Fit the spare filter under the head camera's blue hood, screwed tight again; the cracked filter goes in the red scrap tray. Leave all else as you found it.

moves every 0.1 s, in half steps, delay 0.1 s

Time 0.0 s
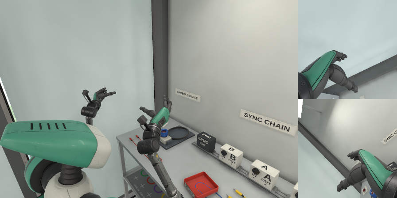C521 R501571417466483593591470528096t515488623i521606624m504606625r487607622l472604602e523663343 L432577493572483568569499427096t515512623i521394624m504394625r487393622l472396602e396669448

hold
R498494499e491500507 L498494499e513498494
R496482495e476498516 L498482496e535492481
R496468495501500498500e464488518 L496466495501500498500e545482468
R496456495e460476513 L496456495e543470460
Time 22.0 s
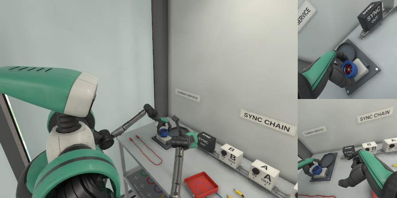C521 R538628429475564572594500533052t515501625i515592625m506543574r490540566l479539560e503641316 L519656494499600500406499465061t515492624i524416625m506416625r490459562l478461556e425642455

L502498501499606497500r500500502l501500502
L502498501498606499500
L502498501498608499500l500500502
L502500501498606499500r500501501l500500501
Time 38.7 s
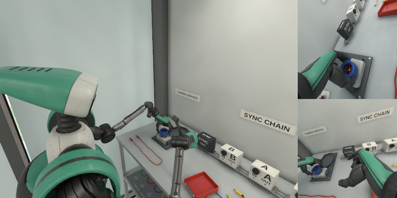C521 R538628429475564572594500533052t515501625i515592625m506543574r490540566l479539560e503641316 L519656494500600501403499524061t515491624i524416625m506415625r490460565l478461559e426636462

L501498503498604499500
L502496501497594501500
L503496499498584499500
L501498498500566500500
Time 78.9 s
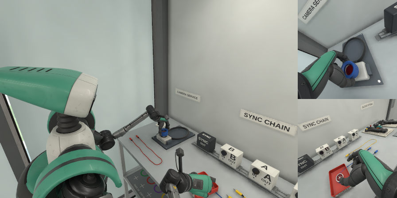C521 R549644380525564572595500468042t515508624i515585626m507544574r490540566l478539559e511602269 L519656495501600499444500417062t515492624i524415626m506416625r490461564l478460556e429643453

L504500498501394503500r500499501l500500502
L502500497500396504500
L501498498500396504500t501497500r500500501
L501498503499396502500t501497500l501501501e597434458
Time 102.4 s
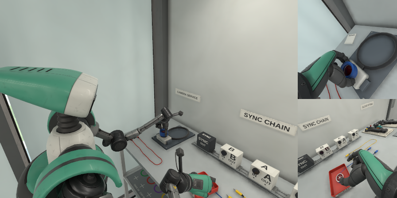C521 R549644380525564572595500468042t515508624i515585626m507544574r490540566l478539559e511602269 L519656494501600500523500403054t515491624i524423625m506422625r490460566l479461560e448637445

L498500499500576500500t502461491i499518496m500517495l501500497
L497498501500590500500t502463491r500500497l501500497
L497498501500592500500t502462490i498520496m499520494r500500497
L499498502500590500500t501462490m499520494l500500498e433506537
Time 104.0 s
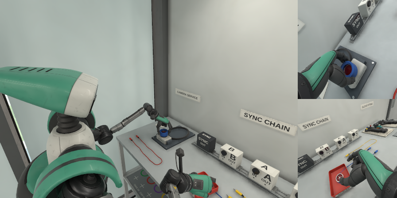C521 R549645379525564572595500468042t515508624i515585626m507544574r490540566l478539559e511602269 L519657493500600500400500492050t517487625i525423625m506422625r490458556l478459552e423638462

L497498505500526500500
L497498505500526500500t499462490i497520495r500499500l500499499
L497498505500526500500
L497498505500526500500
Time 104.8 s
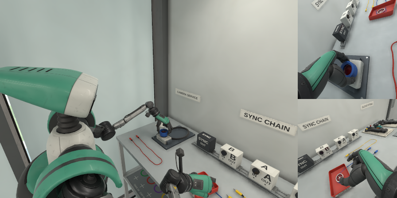C521 R549645379525564572595500468042t515508624i515585626m507544574r490540566l478539559e511602269 L519657493500600500405500531050t517487625i524423625m505422625r490457556l478458551e426633465

L498498503500526500500
L498498503500526500500
L498498503500528500500t497462490
L498498503500528500500
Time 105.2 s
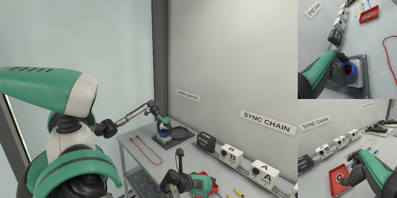C521 R549645379525564572595500468042t515508624i515585626m507544574r490540566l478539559e511602269 L519657493500600500413500548050t517487625i524423625m506422625r490457556l478458551e429630467

L498498503500526500500
L498498503499520502500
L498498503499514502500t494462489m500519494
L496498502500512500500
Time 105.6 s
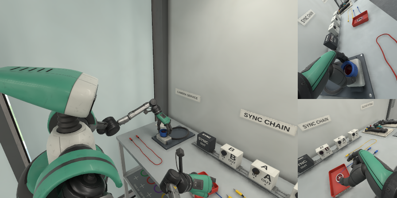C521 R549645380525564572595500468042t515508624i515585626m507544574r490540566l478539559e511602269 L519657494500600500421500561050t519488625i523423625m506423625r490457556l478458551e433627468

L497498501500512500500
L498498499500500500500t492463490i499522495
hold
Lt491463489
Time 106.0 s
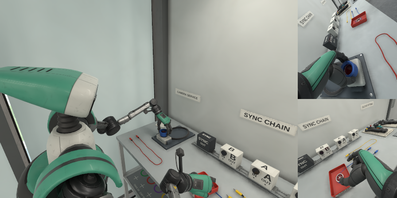C521 R549645380525564572595500468042t515508624i515585626m507544574r490540566l478539559e511602269 L519657494500600500422500562050t519487625i523422625m505423625r490457556l478458551e434626468

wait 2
Lt497467492i499519496m500517495
Lt495484498i499509499m501508498
Lt500501500i499500500m501500500
Li500499500m500499500
Lt499501500i500499500m500498500
Lt499501500i500498500m500498500
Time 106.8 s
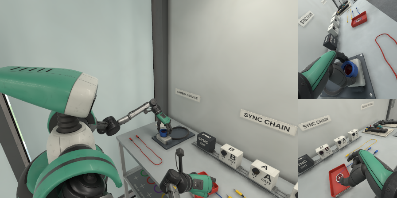C521 R549645380525564572595500468042t515508624i515585626m507544574r490540566l478539559e511602269 L519657494500600500422500562054t519490625i523421626m505421626r490457556l478458551e434626468

Lt500503500i500497500m500497500
L500500500t499507500i500491500m501491500r500501502l501502503
Lt498510500i500487500m501487500r500502506l500501503
Lt497510500i500488500m501488500r500501504l501502505
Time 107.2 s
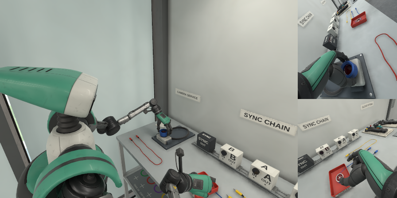C521 R549644380525564572595500468042t515508624i515585626m507544574r490540566l478539559e511602269 L519657494500600500422500563066t518495625i523413626m506414626r490458558l478459552e434626468

Ll500501503
Lr500500502
Ll500500502
Lr500500502
Lt500499500r500500502
Lr500500502l501500502
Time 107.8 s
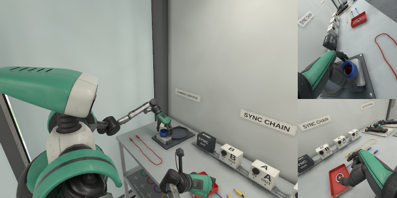C521 R549644380525564572595500468042t515508624i515585626m507544574r490540566l478539559e511602269 L519657494500600500422500563084t515503625i523404626m506404626r490459563l478460557e434626468

L500498500r500500502
L499484502
L498466503r500501501
L493450503502498492500
L486440503505496484500
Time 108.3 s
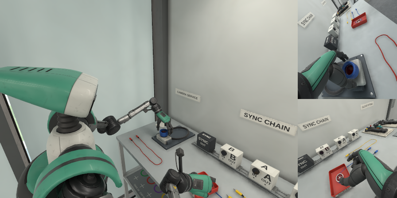C521 R549645380525564572595500468042t515508624i515585626m507544574r490540566l478539559e511602269 L519653494500600500422500563083t515502625i523404626m506404626r490459565l479460559e434625468

L477448503507494474500
L471460501508494467500
L468470499509494466500
L469472500508492463500
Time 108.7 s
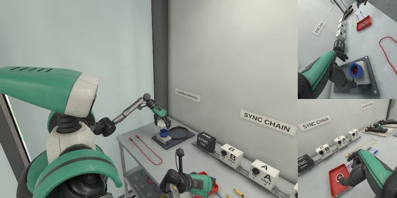C521 R549645380525564572595500468042t515508624i515585626m507544574r490540566l478539559e511602269 L515642495518598505421511560083t515502625i523404626m506404626r490460566l479460559e424630469

L469474500508492463500
L469474500510494464500
L471472499510494464500
L471474499509492466500
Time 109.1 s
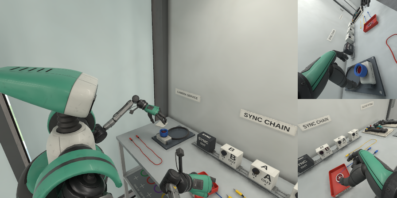C521 R549644380525564572595500468042t515508624i515585626m507544574r490540566l478539559e511602269 L510636495544589514423529558083t515502625i523404626m506404626r490460566l479460559e411638464

L472476500509492466500
L474478501508494467500
L478482501507496474500
L486486501504496481500
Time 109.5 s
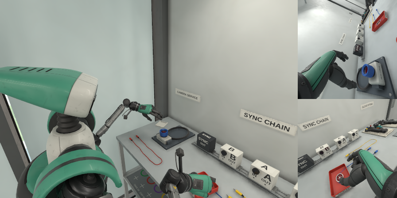C521 R549644379525564572595500468042t515508624i515585626m507544574r490540566l478539559e511602269 L504630495564573522430544556083t515502625i523404626m506404626r490460566l479460559e403646454

L493492500503498490500
hold
hold
hold
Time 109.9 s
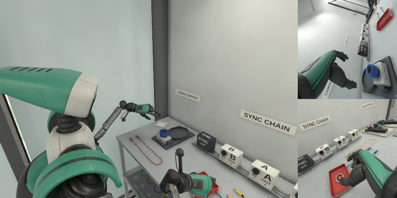C521 R549644380525564572595500468042t515508624i515585626m507544574r490540566l478539559e511602269 L502627495570567525433549556083t515502625i523404626m506404626r490460566l479460559e401648451

L500500500
hold
hold
hold
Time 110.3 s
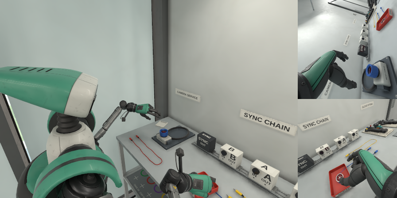C521 R549644380525564572595500468042t515508624i515585626m507544574r490540566l478539559e511602269 L502628495570567525433549556083t515502625i523404626m506404626r490460566l479460559e401648451

hold
hold
hold
hold
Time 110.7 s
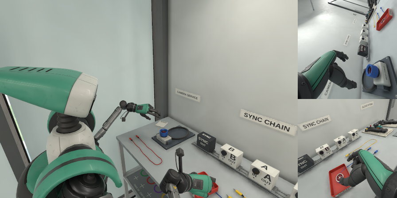C521 R549644380525564572595500468042t515508624i515585626m507544574r490540566l478539559e511602269 L502628495570567525433549556083t515502625i523404626m506404626r490460566l479460559e401648451

done
